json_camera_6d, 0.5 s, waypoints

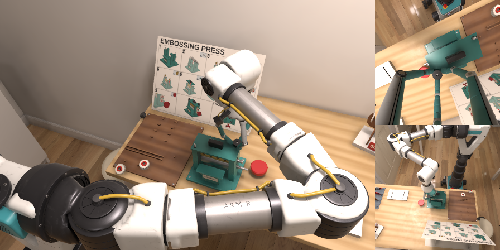R 154 55 986, 9 65 75, -22 -72 65, 21, tips 0 -17 199, 15 8 199, -15 8 199. Base. Camera 936, -9 -66 -75
{"arm": {"position": [0.154, 0.055, 0.986], "rotation": [-0.972, 0.220, -0.078, -0.216, -0.724, 0.655], "gripper": 0.021, "thumb": [0.000, -0.017, 0.199], "index": [0.015, 0.008, 0.199], "middle": [-0.015, 0.008, 0.199]}, "base": [0.000, 0.000, 0.000]}

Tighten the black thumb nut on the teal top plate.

{"arm": {"position": [0.155, 0.054, 0.986], "rotation": [-0.441, -0.651, 0.618, 0.893, -0.387, 0.230], "gripper": 0.007, "thumb": [0.000, -0.007, 0.195], "index": [-0.002, 0.001, 0.193], "middle": [-0.001, -0.002, 0.193]}, "base": [0.000, 0.000, 0.000]}
